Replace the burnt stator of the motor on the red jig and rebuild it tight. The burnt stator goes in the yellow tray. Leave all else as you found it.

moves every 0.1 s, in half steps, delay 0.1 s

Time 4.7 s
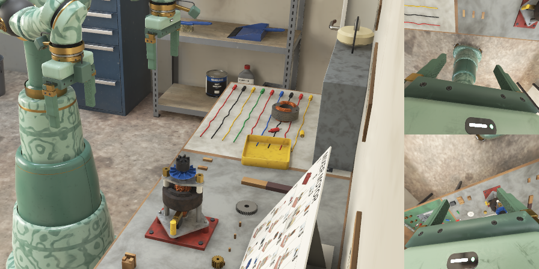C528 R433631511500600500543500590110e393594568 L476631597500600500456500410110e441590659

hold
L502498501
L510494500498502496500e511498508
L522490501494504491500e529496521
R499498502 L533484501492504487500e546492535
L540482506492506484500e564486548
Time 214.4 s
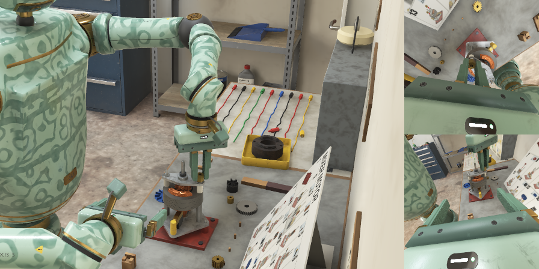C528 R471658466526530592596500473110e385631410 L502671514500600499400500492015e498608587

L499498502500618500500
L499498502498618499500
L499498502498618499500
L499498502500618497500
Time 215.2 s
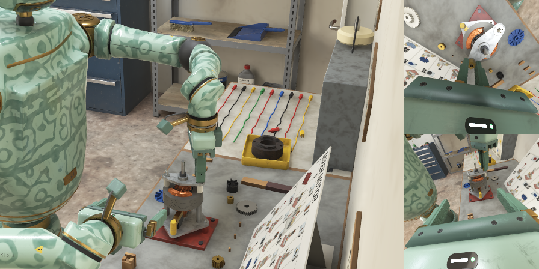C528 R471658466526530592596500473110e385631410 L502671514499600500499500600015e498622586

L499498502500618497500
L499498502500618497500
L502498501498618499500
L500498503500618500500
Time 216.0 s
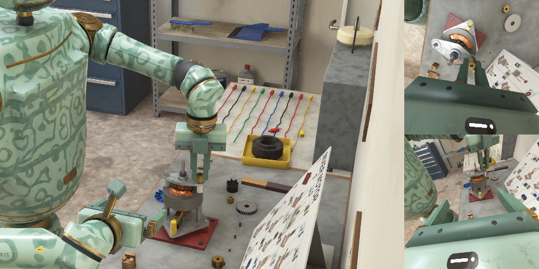C528 R471658466526530592596500473110e385631410 L502671514500600500600500490015e495636583

L499498502500504500500
hold
hold
L498500499500492500500
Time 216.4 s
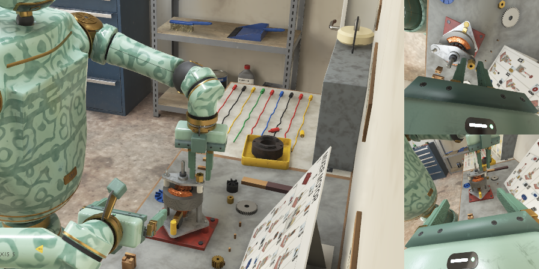C528 R471658466526530592596500473110e386631410 L502671514500600500599500485025e494637583

L500500500500452500500
L499498502500408500500
L499498502500386500500e510468510
L500498500500382500500
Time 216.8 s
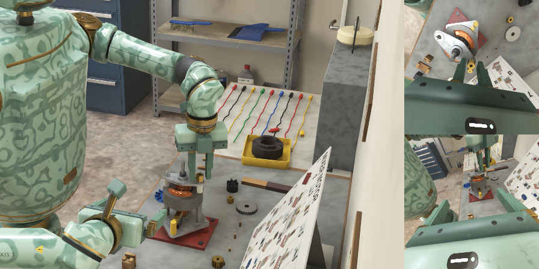C528 R471658466526530592596500473110e386631410 L502671514500600500596500530025e496633584

L500498500499382502500
L497498500499382502500
L497498500500382503500
L500498500502382501500
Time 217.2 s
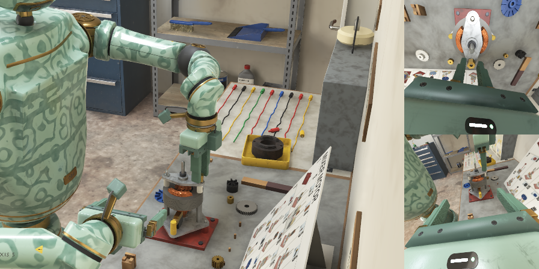C528 R471658466526530592596500473110e385631410 L502671514500600500539501592025e498626586

L500498500500382500500e504472505
L499498502500382500500
L499500502499382502500
L500498500499382502500
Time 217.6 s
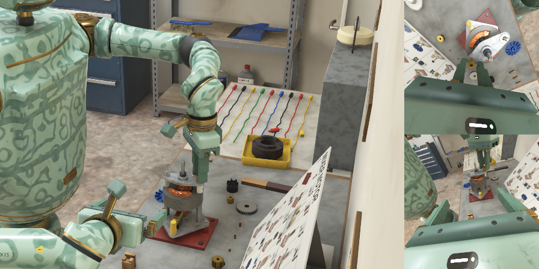C528 R471658466526530592596500473110e385631410 L502671514500600499445500583025e499617587

L498498499499382502500
L498498499502382501500
L497500500502382501500
L499498502500382500500
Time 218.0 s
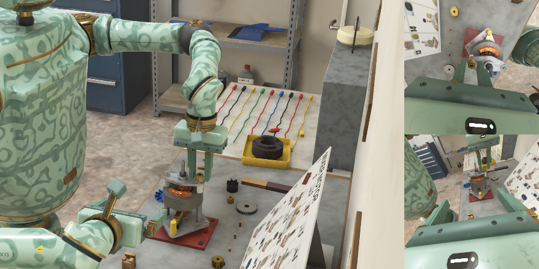C528 R471658466526530592596500473110e385631410 L502671514500600500402500522025e498611587

L499498502499382502500
L500498500499382502500
L500498500499382502500
L499498502499382502500
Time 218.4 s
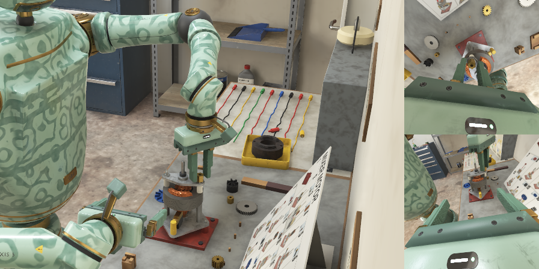C528 R471658466526530592596500473110e385631410 L502671514500600499428500431025e497601585

L497498500500382503500
L497498500502382501500
L500498500500382500500
L500498500500390500500
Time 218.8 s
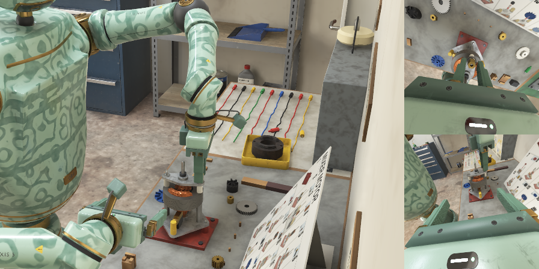C528 R471658466526530592596500473110e385631410 L502671514500600500496500400025e495595583

L499498502499432502500
L499500502500474500500
L500500500500496500500
hold
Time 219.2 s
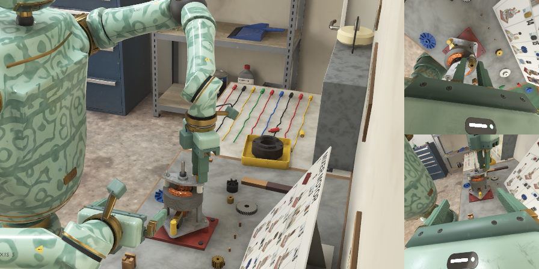C528 R471658466526530592596500473110e385631410 L502671514500600500537500407025e493590582

hold
L497500500500502500485
hold
L499498502500500500500
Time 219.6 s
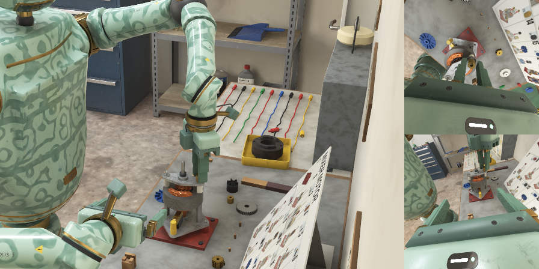C528 R471658466526530592596500473110e385631410 L502671514500600500536500407015e493590581

hold
L499498502500508500500
L499498502500548500495
L499498502500592500504
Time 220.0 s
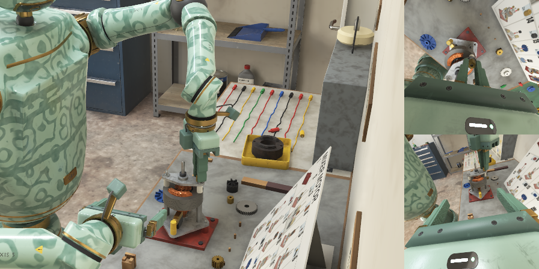C528 R471658466526530592596500473110e385631410 L502671514500600500531500405015e493590582

L499498502498614499500
L499498502498618499500
L500498500498618499500
L500500500500618500500
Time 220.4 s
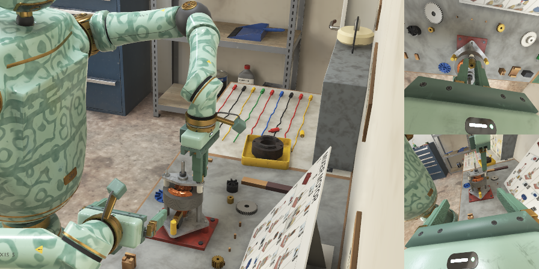C528 R471658466526530592596500473110e385631410 L502671514500600500451500413015e496598584

L499498502500618500500e507532507
L499500502498618499500
L499500502498618499500
L499500502500618497500
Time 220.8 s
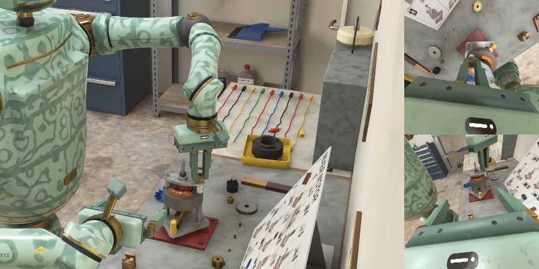C528 R471658466526530592596500473110e385631410 L502671514500600499400500493015e498608586

L499500502500618497500
L499500502500618500500
L499500502500618500500
L499500502500618497500
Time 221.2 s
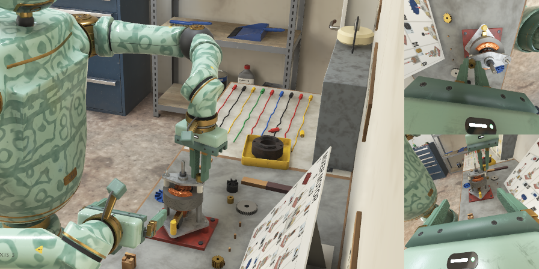C528 R471658466526530592596500473110e385631410 L502671514499600500430500571015e499616587

L499500502500618497500
L499500502498618499500
L499500502500618500500
L499500502500620500500
